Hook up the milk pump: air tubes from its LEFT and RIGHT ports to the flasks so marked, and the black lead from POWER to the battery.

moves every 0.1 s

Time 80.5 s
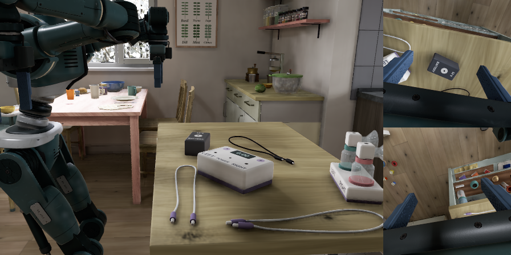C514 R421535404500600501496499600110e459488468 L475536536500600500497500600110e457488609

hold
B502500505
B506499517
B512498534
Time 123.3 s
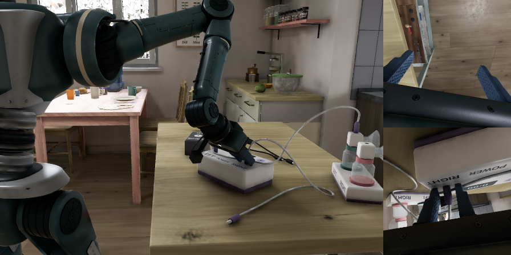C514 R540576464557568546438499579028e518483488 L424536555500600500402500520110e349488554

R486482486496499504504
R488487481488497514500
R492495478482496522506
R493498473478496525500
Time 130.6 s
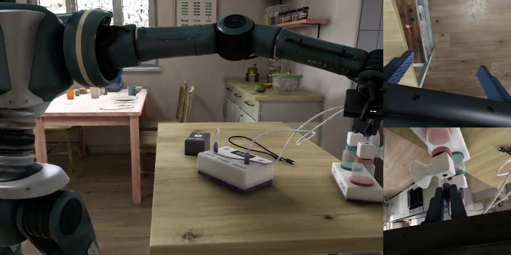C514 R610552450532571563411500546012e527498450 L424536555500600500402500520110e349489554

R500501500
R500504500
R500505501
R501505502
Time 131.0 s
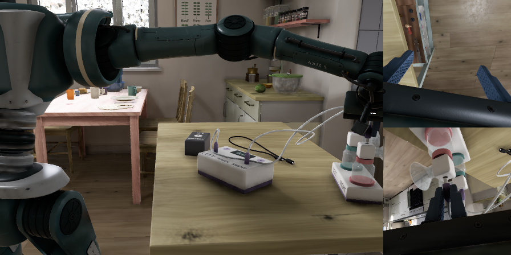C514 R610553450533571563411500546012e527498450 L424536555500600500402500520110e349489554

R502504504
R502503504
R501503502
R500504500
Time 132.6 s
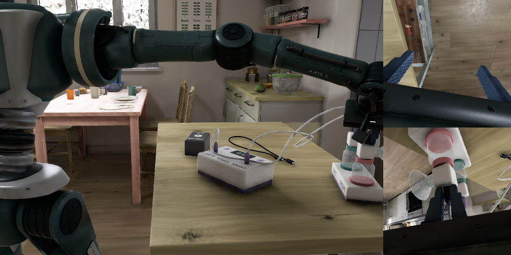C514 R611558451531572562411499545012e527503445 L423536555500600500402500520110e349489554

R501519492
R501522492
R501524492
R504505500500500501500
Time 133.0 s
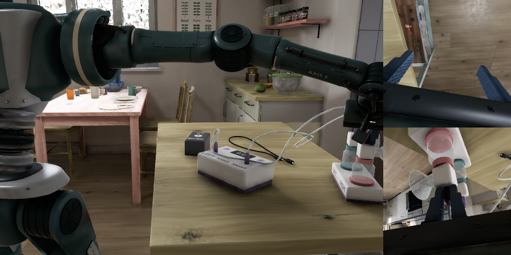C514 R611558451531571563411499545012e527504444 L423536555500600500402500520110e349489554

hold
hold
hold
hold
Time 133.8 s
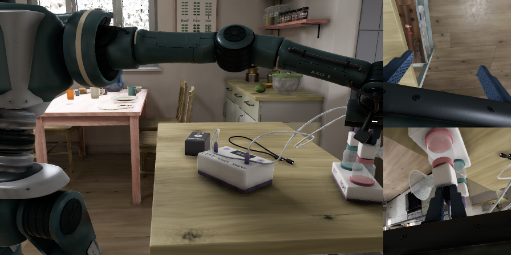C514 R611558451530572563411498545012e527503445 L424536555500600500402500520110e349489554

R501496501
hold
hold
hold
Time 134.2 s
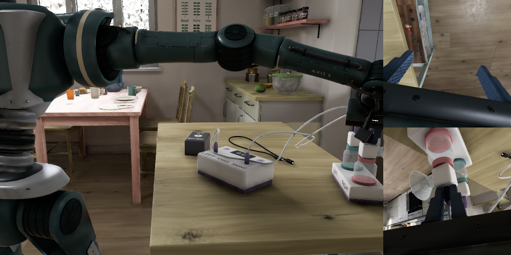C514 R612557451530572562411498545012e527503446 L424536555499600500402500520110e349489554

hold
R499499500
R499501500501500499516
hold
R500501500500500500500
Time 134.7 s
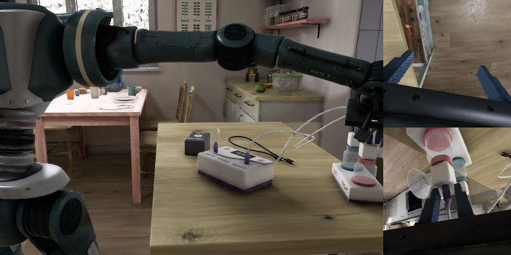C514 R612557451531571563411499545025e527503446 L424536555500600500402500520110e349489554

R500502499
R499500497
R495491490
R489479485498499501503
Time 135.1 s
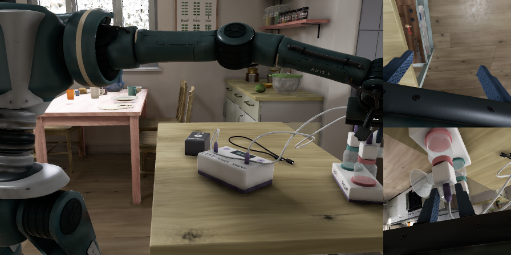C514 R610555448530572562411499545028e527502446 L424536555500600500402500520110e349489554

R479465488492496504500
R471454496485492507503
R467454509478489508500
R467462520474487509500
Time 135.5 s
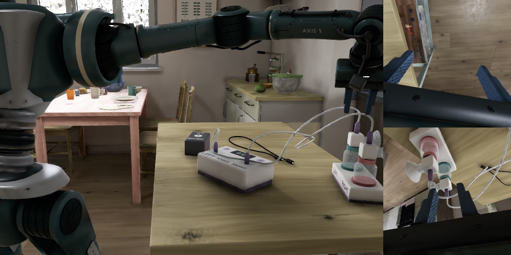C514 R598537448516588545406500533033e527491461 L424536555500600500402500520110e349489554

R471474529473486509500e489484557
R474484535472485508504
R477493539472484506500
R481501542472484505500
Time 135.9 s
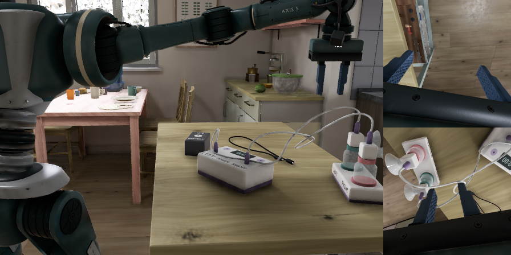C514 R588532463502600508401501512037e520489487 L424536555500600500402500520110e349489554

R485508544472484503500
R487515546472483501503
R489523547473483499500
R492530548474483498500
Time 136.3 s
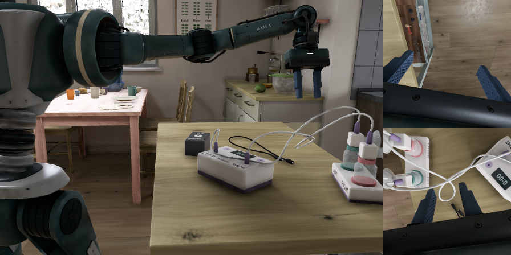C514 R582540483505595468401501486040e508502509 L424536555500600500402500520110e349489554

R496536546477484496500e469541529
R499542544479484495503e470540521
R501547540482484494500
R502551536485485495500
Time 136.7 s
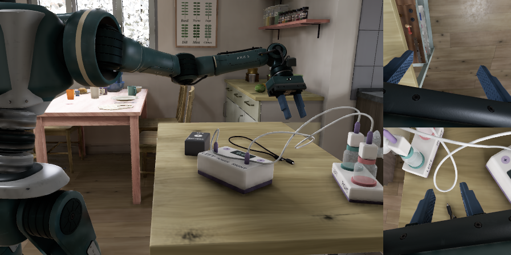C514 R581558501523580445407501463043e496520518 L424536555500600500402500520110e349489554

R504552530488487495500
R505550524491489495500
R504540517495491496500
R503527511497494498500
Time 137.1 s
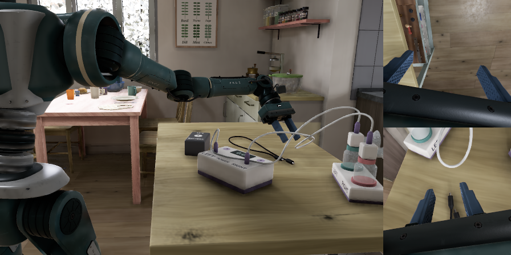C514 R583578510536571440414501449043e493533516 L424536555500600500402500520110e349489554

R502514505
hold
hold
hold
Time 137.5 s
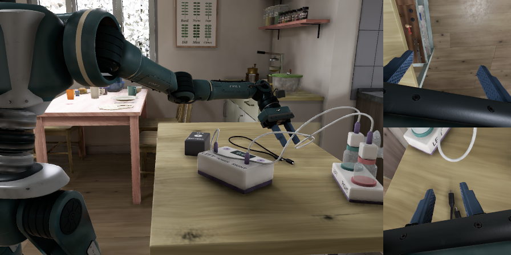C514 R583580510537571440414501449043e494535514 L424536555500600500402500520110e349489554

hold
hold
R500512501500498500492
R500525501500497500487
R500531501500497501500
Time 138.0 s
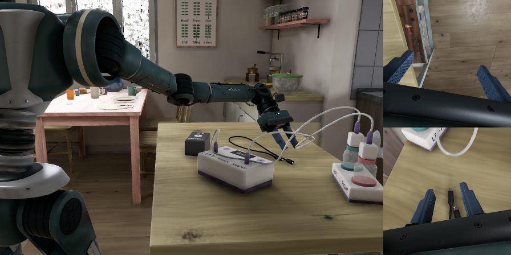C514 R583585510538571441415501447043e494537513 L424536555500600500402500520110e349489554

R501528501500497501500
R501521501
R500514501
R500507500
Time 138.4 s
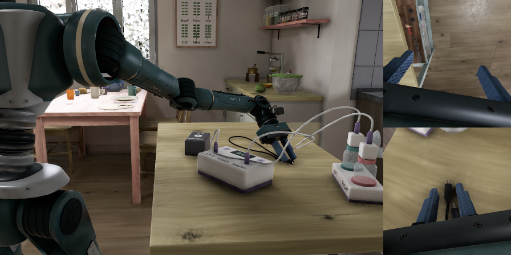C514 R583594511539571441417500444030e496539510 L424536555500600500402500520110e349489554

hold
hold
R500501500500500500470
hold
hold
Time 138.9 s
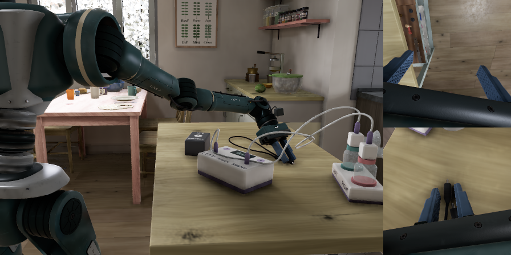C514 R583595511539571441417500445021e496539510 L424536555500600500402500520110e349489554

hold
hold
hold
R501499500
R501486500
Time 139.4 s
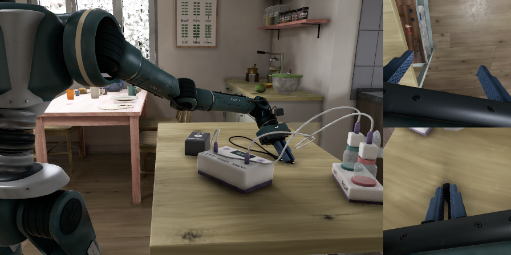C514 R583595511539571441417500445012e496539510 L424536555500600500402500520110e349489554

R500470500e489492515
R499466500
R499472500
R500484500
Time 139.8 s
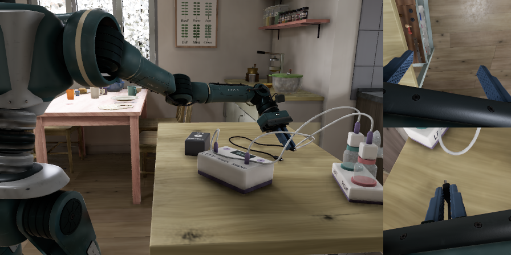C514 R583582511539571442417500444012e492536515 L424536555500600500402500520110e349489554

hold
R500500499500500500500
hold
hold
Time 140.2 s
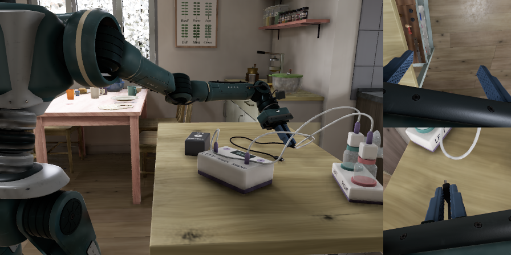C514 R583581511539571442417500444012e492536515 L424536555500600500402500520110e349489554

R493493491503501502500
R484485480507501505500
R473479473512502508500
R465476470515503510500
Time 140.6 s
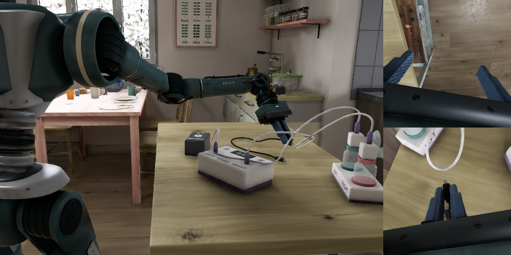C514 R579577505535577447417500445012e484535521 L424536555500600500402500520110e349489554

R455476472518504512500e477472522
R445477477522505514500e481464521
R438480487526505516500
R437484498528505516500
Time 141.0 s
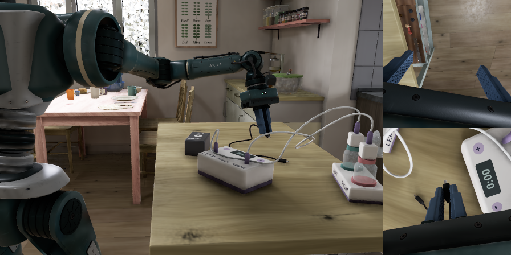C514 R558567494517594471413501450012e475522529 L424536555500600500402500520110e349489554

R438488509529505516500
R439492519529505516500
R442496529530505516500e491464505
R445500538530505515500e489455503
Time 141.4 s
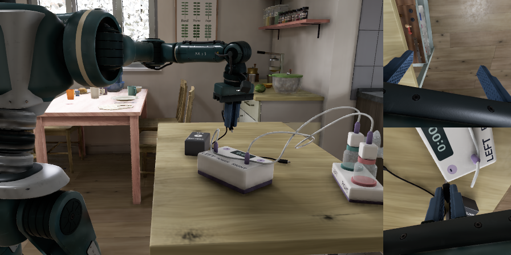C514 R529562501492598518410501457012e470506532 L424536555500600500402500520110e349489554

R452504548529504514500e489459501
R459508558528504512500e488474500
R471511562524503510500e488488501
R482514561519503508500e491495501
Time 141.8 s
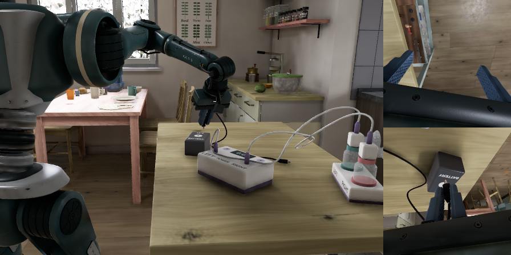C514 R512565520479583552407500463012e465494533 L424536555500600500402500520110e349489554

R492513551513502505500
R498510537508501503500
R501506520504501502500
R501502508
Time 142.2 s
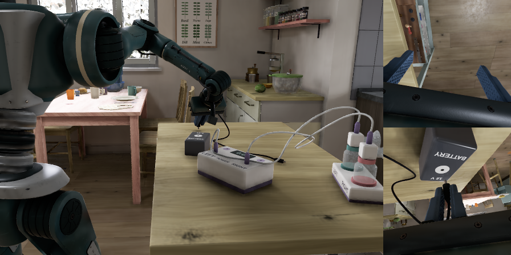C514 R509570539475571565406500465012e463495533 L424536555500600500402500520110e349489554

hold
hold
hold
hold
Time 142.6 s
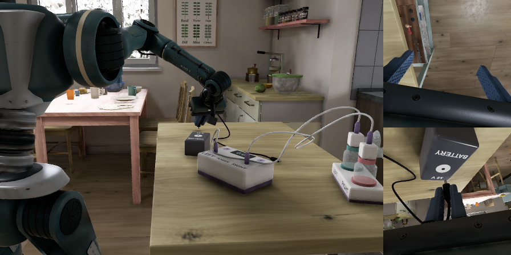C514 R509570540475571566406500465012e463495533 L424536555500600500402500520110e349489554

R501509501
R501516502
R500513502
hold
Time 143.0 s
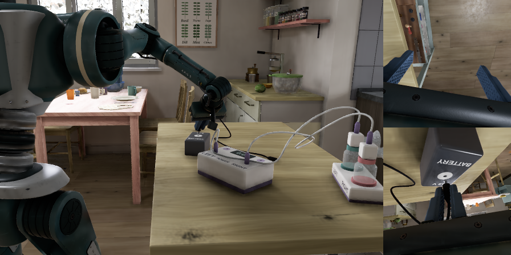C514 R509574541475571566406499465012e464498533 L424536555500600500402500520110e349489554

hold
R500500500
hold
hold
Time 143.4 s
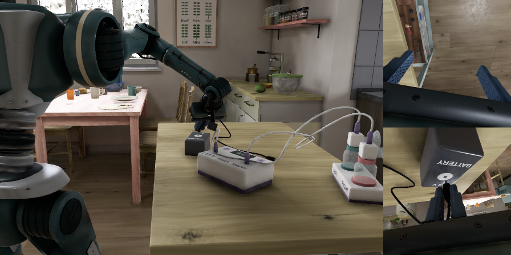C514 R509575541475571566406500465012e464498533 L424536555500600500402500520110e349489554

hold
R500502500
R500505501
R500506502
R499504503
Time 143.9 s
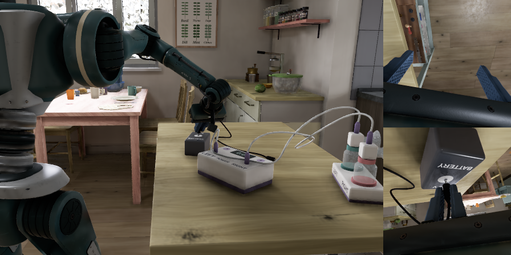C514 R509576541475571566406499465012e464499534 L424536555500600500402500520110e349489554

R499503504
R499503504
R500504501
R500505500
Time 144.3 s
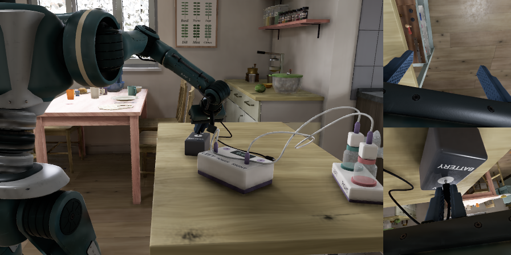C514 R509577542475571566406500465012e464500534 L424536554500600500402500520110e349489554

R500508499
R499510499498500500500
R500510500497500500500
R499511500e500503500
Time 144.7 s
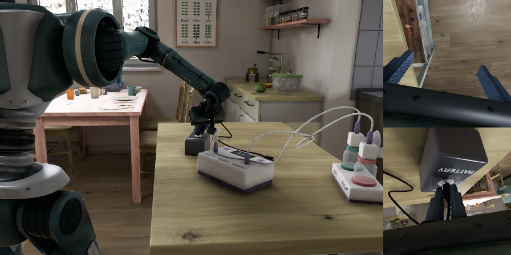C514 R509578542475571566406499465012e464501534 L424536554500600500402500520110e349489554

R499511499497500500500e500502500
R499512499496500500500
R499514499
R499515499495500500500
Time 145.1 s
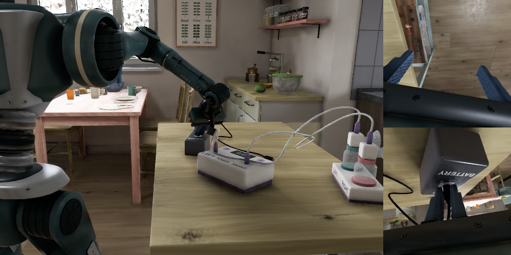C514 R509580542475571565406499465012e464501534 L424536554500600500402500520110e349489554

R499516499
R498517499
R499519499496500500500
R502502501500500500500
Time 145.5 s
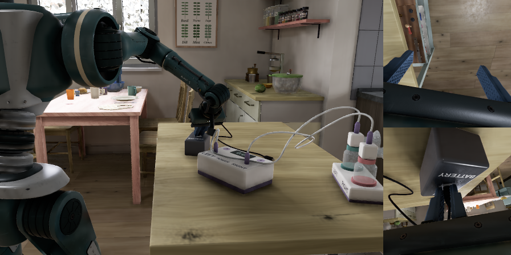C514 R509580542475572565406499465012e464501534 L423536554500600500402500520110e349489554

hold
hold
hold
hold
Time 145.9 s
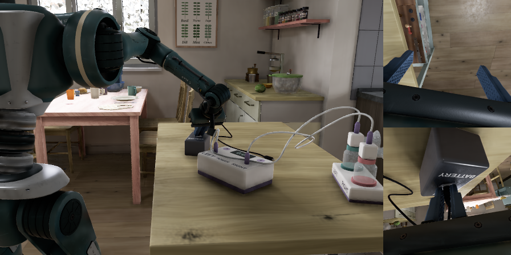C514 R509580542475572565406499465012e464501534 L424536554500600500402500520110e349489554

hold
R502499501
R502497501
hold
hold
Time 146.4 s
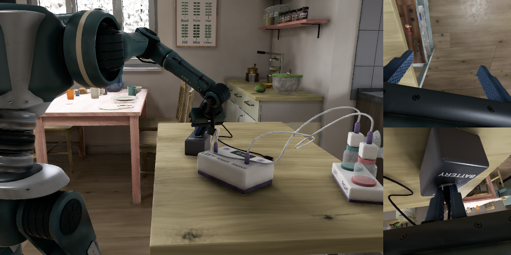C514 R509580542475572564406498465012e464501534 L424536555500600500402500520110e349489554

hold
R500498501
R500499501501500500516
hold
R500501499
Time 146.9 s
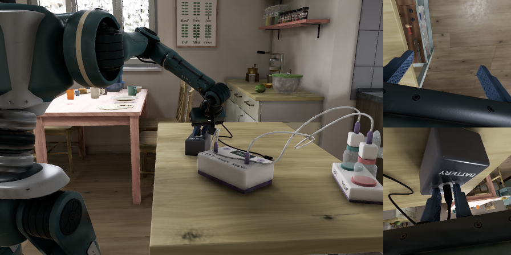C514 R509580543475572565406499465022e464501534 L424536555500600500402500520110e349489554

hold
R500499498
R503490491499500500500
R509483483496499499504
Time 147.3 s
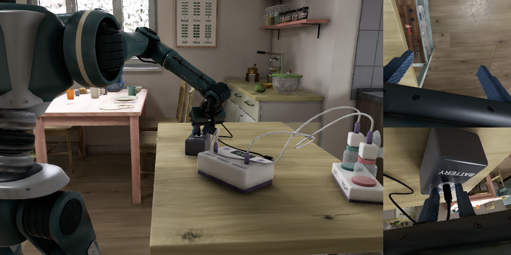C514 R509578541475572565406499465028e464500534 L424536555500600500402500520110e349489554

R518485481487498495500
R526492485477496491506
R532497487471495488500e487507503
R538499485469495486503e493512502 Le500498500
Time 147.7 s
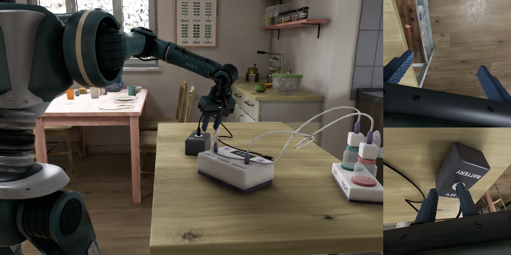C514 R520574534482590539408499460034e461501534 L424536555500600500402500520110e349488554

R542499484470495486500
R544500483470495485500
R546501484471495485500
R547502484471495484504
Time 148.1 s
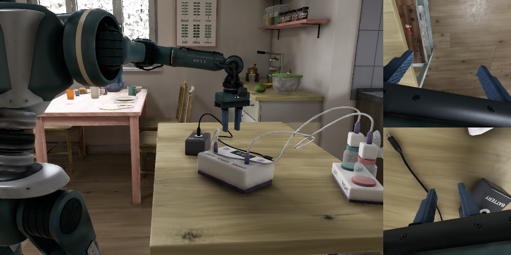C514 R538574527501600496411499453037e463510534 L424536555500600500402500520110e349488554

R547503483472495483500
R546505484472495483500
R543508486474496484500
R539511488476496485503
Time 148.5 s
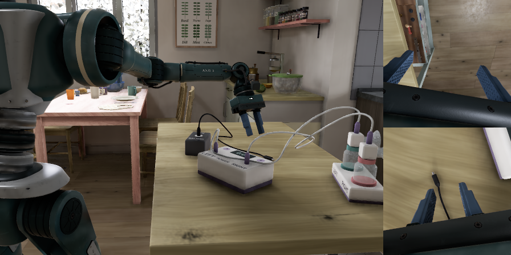C514 R558576521526586457415500447041e470525529 L424536555500600500402500520110e349488554

R530512491481496487500
R519511494487497491500
R509507497494499495500e505507496
Re501500500
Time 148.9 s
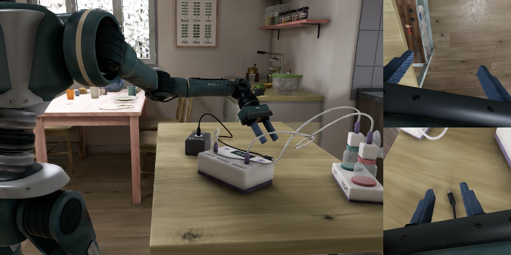C514 R567580518539571442417500444044e475534525 L424536555500600500402500520110e349488554

hold
hold
R499513501500495501489
R499525501500491501482
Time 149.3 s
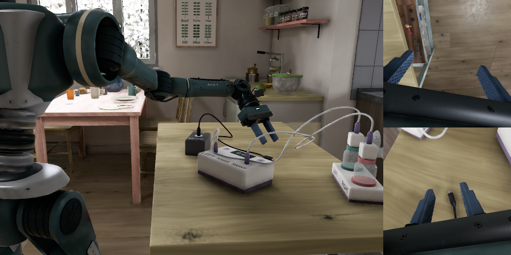C514 R568581518540571442417501443044e474535525 L424536555500600500402500520110e349488554

R499529501500491501500
R499527501500492500500
R499521501500495500500
R499514500
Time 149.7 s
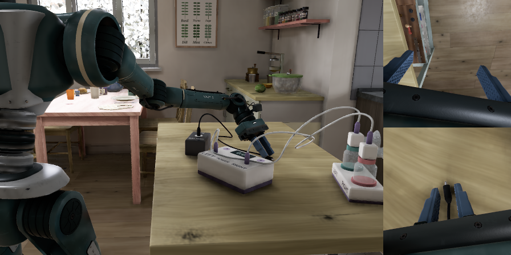C514 R567593518547571448426500433026e471541523 L424536555500600500402500520110e349488554

R500507500
R500503500
hold
R500501500500500500474
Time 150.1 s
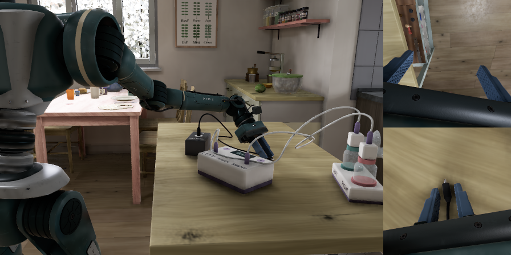C514 R567595518547571448426500433026e472542522 L424536555500600500402500520110e349488554

hold
hold
hold
R501499500
